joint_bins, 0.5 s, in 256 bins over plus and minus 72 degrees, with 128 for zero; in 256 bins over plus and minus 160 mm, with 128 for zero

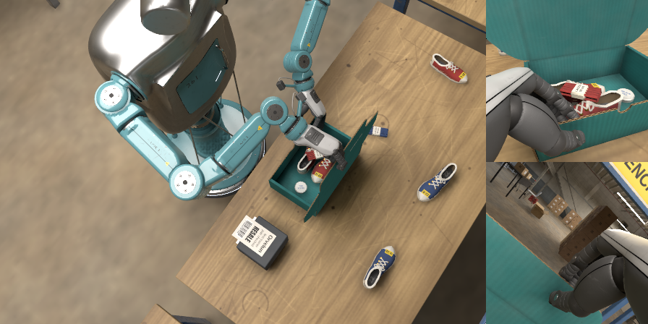R joints 89 16 -72 96 21 -86 70, 628 -25 1123, 46 0 -89, 89 0 46, 9, tips 16 32 124, 21 53 126, 4 58 125. L joints 68 51 -95 121 13 -43 117, 456 82 877, 4 -61 -79, -100 -8 0, 12, tips 15 -31 124, 21 -57 126, 4 -58 125. Torso joints 309. Base. Camera 799 -419 2398, -28 19 -94, 80 59 -12

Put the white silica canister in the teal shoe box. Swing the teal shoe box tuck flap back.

125 131 125 139 119 124 134 1 128 134 126 127 123 126 128 125 127 128 128 128 128 128 128 128 0 128 122 128 128 129 128 128 129 128 128 128 128 128
